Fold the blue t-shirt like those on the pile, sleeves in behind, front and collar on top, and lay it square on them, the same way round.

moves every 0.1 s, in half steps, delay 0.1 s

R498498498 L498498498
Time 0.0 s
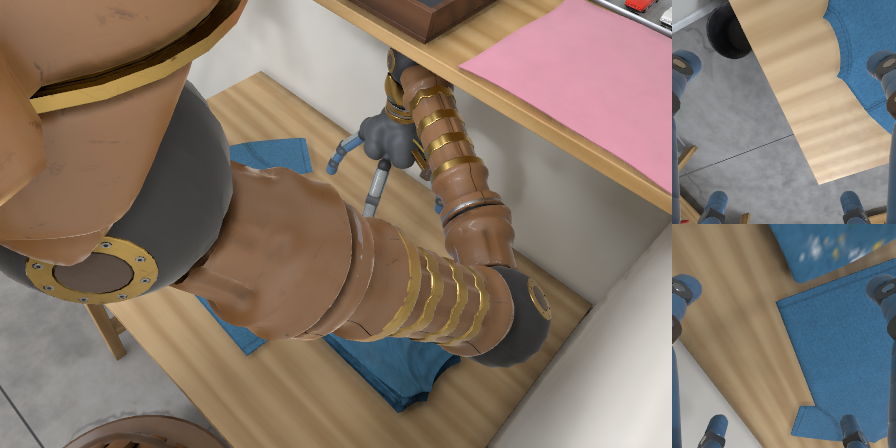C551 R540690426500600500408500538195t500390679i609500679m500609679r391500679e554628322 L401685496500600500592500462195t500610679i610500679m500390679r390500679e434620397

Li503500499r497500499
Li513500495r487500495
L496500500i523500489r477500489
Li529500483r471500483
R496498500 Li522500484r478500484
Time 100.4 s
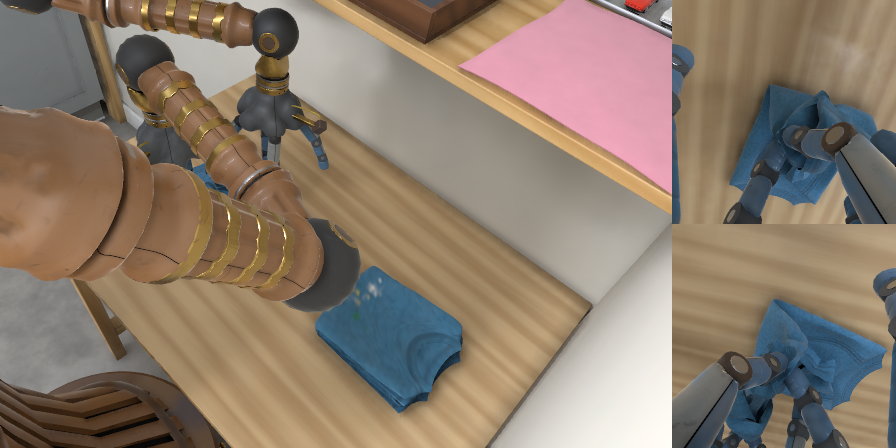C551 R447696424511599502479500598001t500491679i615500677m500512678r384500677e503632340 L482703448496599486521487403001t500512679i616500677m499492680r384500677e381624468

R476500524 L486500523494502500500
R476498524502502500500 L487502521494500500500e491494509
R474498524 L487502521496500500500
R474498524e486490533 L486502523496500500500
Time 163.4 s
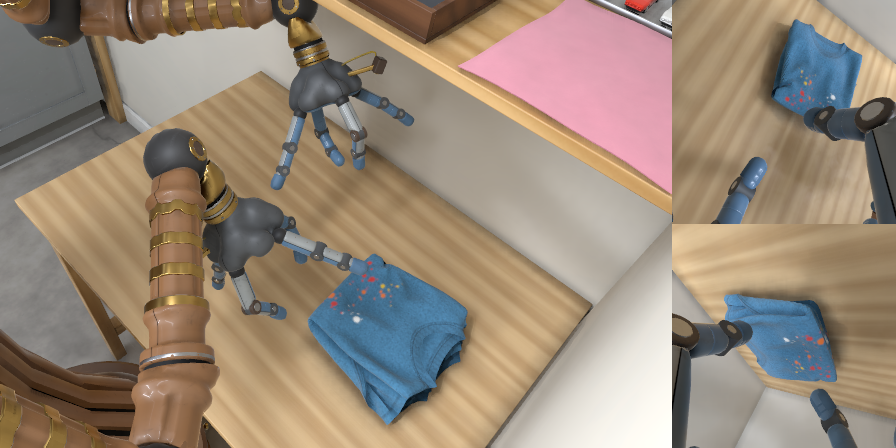C551 R497692371555582486526499597089t500446679i646500658m500554679r354500657e468644278 L520678430539578452539439431059t500540678i646500657m500461679r357500660e390638467

Re440528502
Re442526504
Re460518505
hold
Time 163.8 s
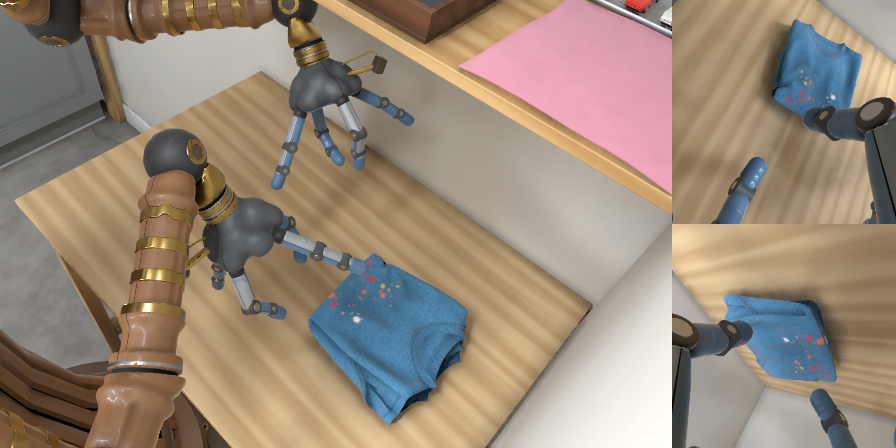C551 R497692371555582486526499597089t500446679i646500658m500554679r354500657e454651278 L520678430539578452539439431059t500540678i646500657m500461679r357500660e390638467

hold
Rr501500501
Rt500513502i486501511m500497503r515500512
Rt500538502i450503529m500494507r550502529
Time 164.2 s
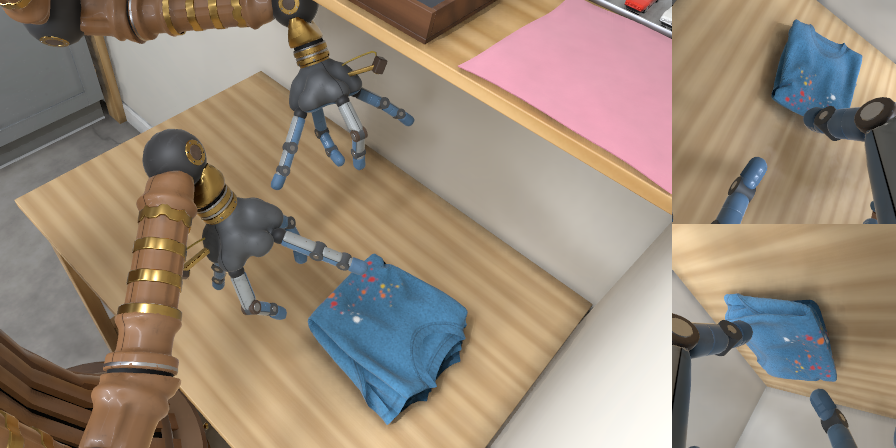C551 R497692371556582486526499596089t500446679i645500658m500554679r355500658e452652278 L520678430539579452539439431059t500540678i646500657m500461679r357500660e390638467

Rt500561493i416504532m499489510r583503532
Rt500563481i408504520m499478506r591503519
Rt500543480i437503506m499484503r563502506
Rm500490500
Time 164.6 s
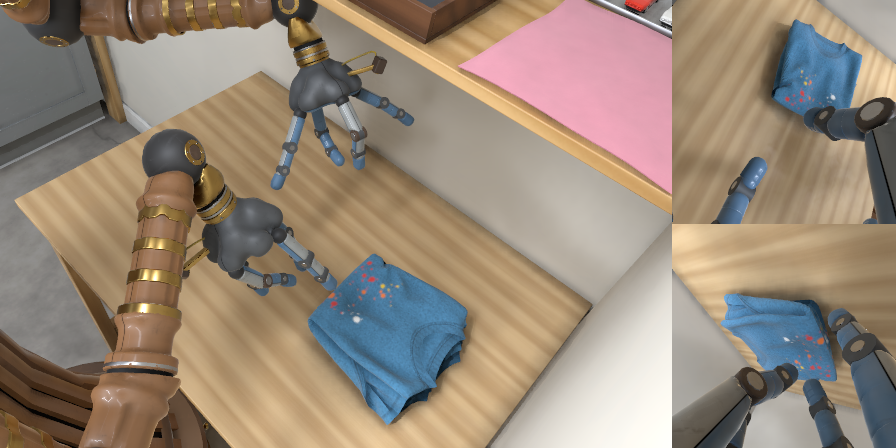C551 R497692371556582486526499597007t500514670i557504692m499541690r443503692e452652278 L520678430539578452539439431059t500540678i646500657m500461679r357500660e390638467

Rt500507495i484500498m500495500r513500498
Rt500500501i488499495m500494496r512499495
Rt500492506i488497481m501490482r513498482
Rt500485511i495496460m501493460r509497459
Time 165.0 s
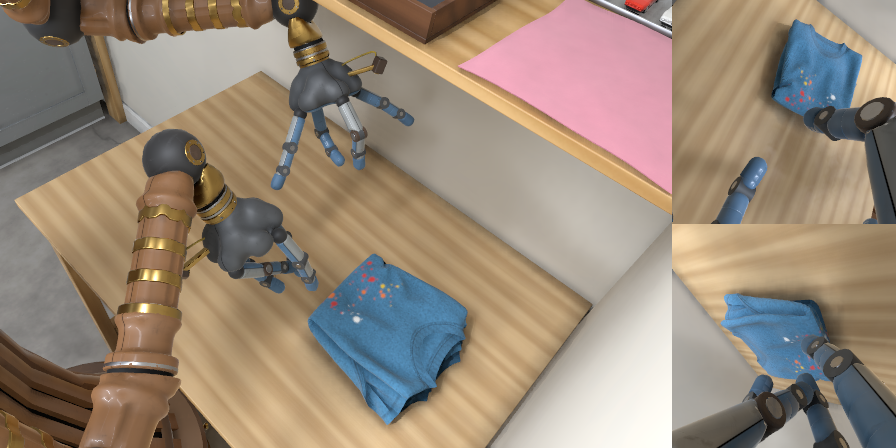C551 R497692371556582486526499597000t500525663i530505688m499531687r469503687e452652278 L520678430539578452539439431059t500540678i646500657m500461679r357500660e390638467

Rt500476515i507496451m501505451r495498450
Rt500480513i512498464m501498459r488499464
Rt500478514m501495472r490499486
Rt500491504i505500494m500504491r494499497
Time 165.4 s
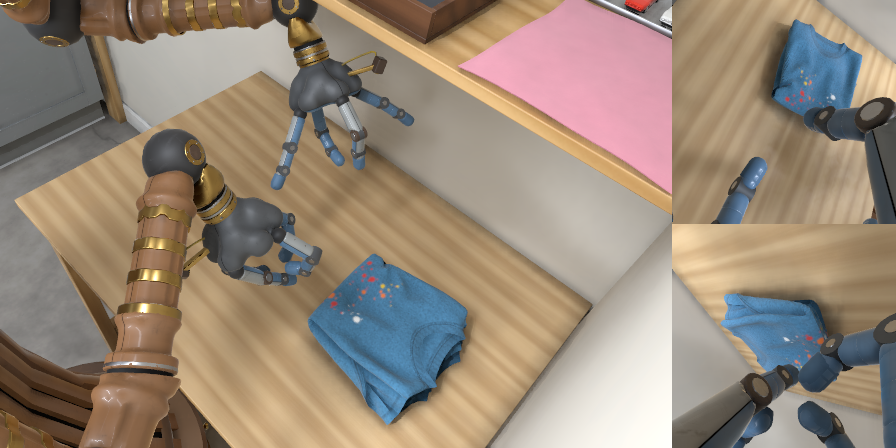C551 R497692371556582486526498597005t500506676i531500636m500531638r470500635e452652278 L520678430539578452539439431059t500540678i646500657m500461679r357500660e390638467

Rm500504496r497500497
R498500496502500500500t500496503m500501496
R503506486508504505500
R510514475515506509500
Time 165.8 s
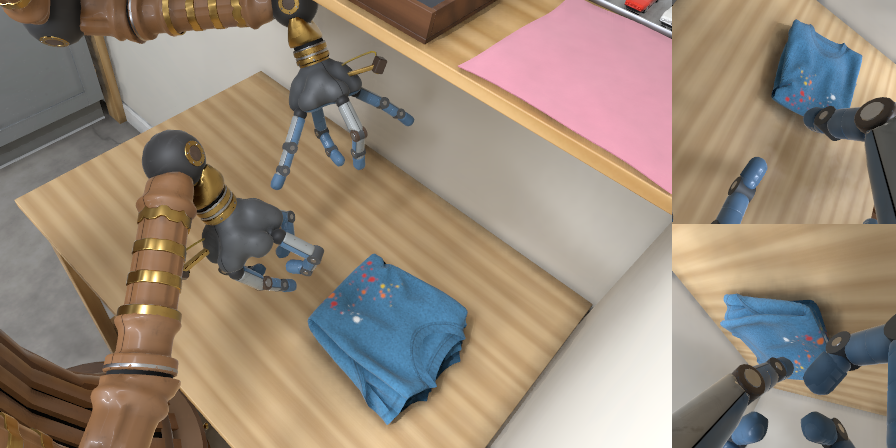C551 R497692371555582487526497596015t500500679i534500632m500535632r466500632e452652278 L520678430539578452539439431059t500540678i646500657m500461679r357500660e390638467

R516518467519508511500
R519522463521510511500
R521524461525512512500
R521526461527512512500
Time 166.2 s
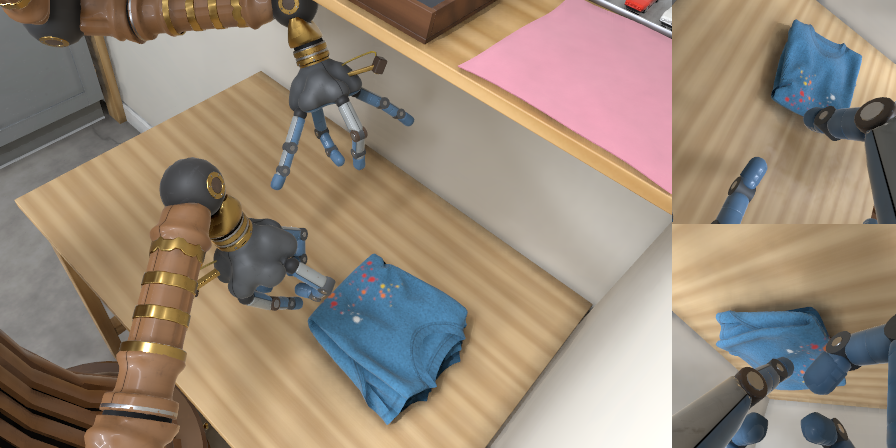C551 R500697365548588496534485593015t500500679i534500632m500535632r466500632e451651267 L520678430539578452539439431059t500540678i646500657m500461679r357500660e390638467

R521526461527512512500
R523528461527512512500
R523530463527510510500
R520532467528510508500
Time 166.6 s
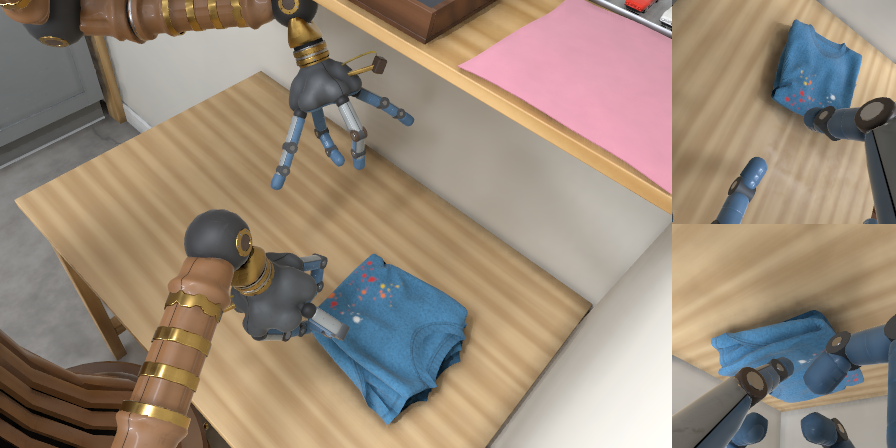C551 R505704357541591511544470584015t500500679i534500632m500535632r466500632e449647251 L520678430539578452539439431059t500540678i646500657m500461679r357500660e390638467

R518532469526508506500
R518530473524508506500e475488454
R520528477522508504500
R517528481520506501500
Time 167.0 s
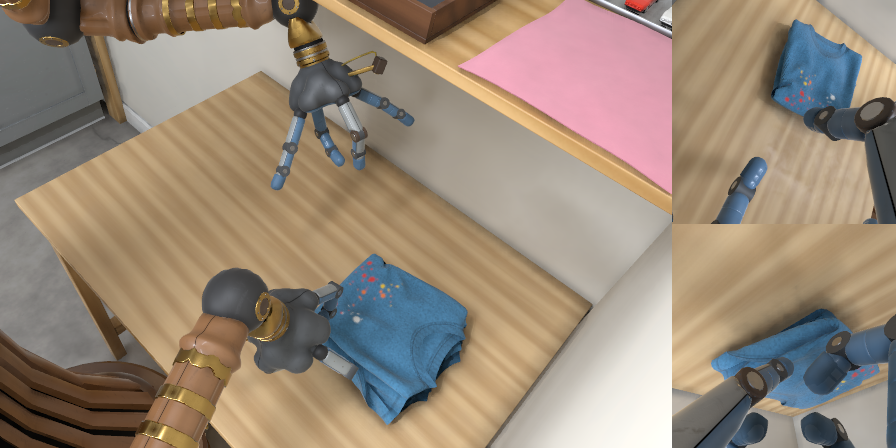C551 R510711352538589525552457574015t500500679i534500632m500535632r466500632e444644238 L520678430539578452539439431059t500540678i646500657m500461679r357500660e390638467

R517528485518506501500
R519528489516506501500
R519524491514504501500
R519522493512504501500
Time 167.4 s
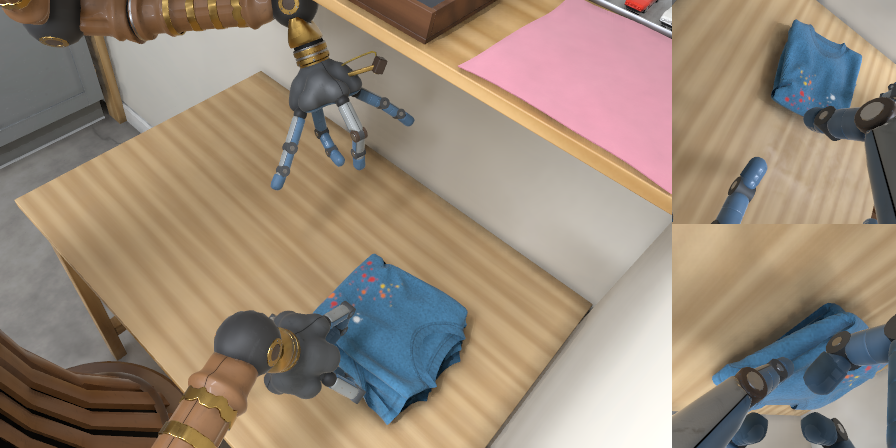C551 R514717349539586534556449565015t500500679i534500632m500535632r466500632e440642233 L520678430539579452539439431059t500540678i646500657m500461679r357500660e390638467

R516520497512504499500
R512518501510502499500
R510514501506502498500
R510512501504502500500
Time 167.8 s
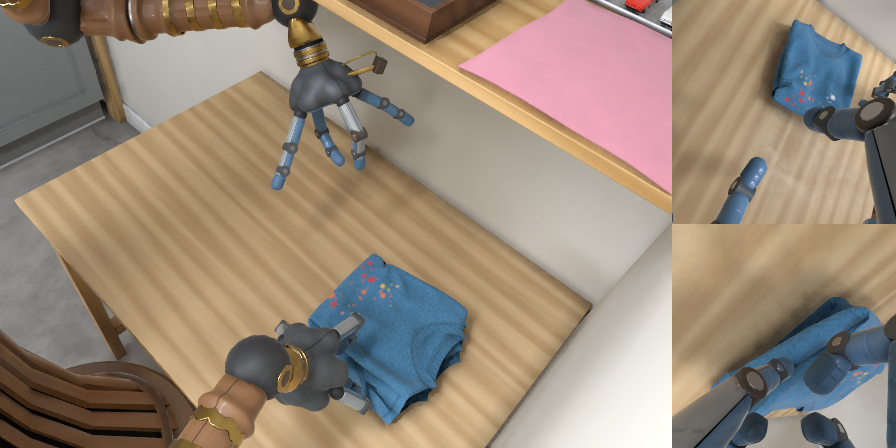C551 R518722349540583540557444560015t500500679i534500632m500535632r466500632e439642232 L520678430539579452539439431059t500540678i646500657m500461679r357500660e390638467

R504506500504500500500
R500502500
hold
hold
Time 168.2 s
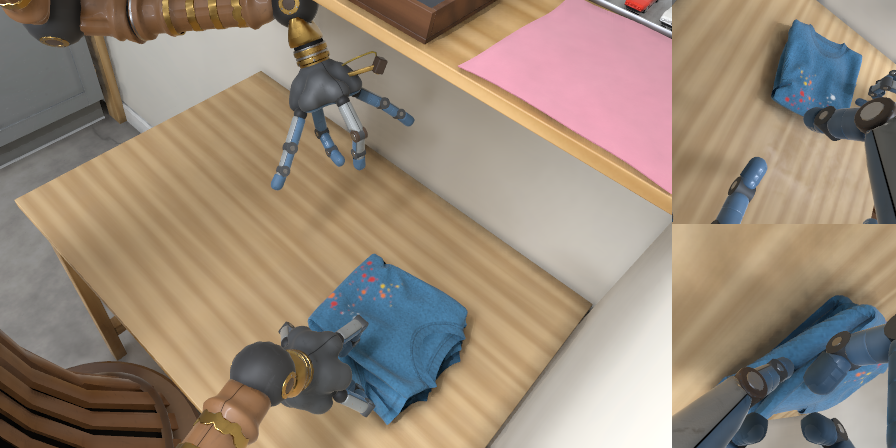C551 R519723349540582541557443558015t500500679i534500632m500535632r466500632e439642233 L520678430539579452539439431059t500540678i646500657m500461679r357500660e390638467

hold
hold
R498498500
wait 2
R500506500
R500512502
R502512502
